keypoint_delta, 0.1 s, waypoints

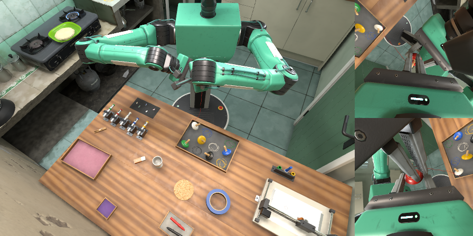R 64 644 599, 81 59 6, -44 66 -60, 48. L 43 620 565, -8 80 60, -19 -60 78, 10. Base. Camera 1035, -4 85 52, 100 5 0

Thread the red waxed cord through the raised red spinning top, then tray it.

R501500501495506493504493504 L501503504 B500501500
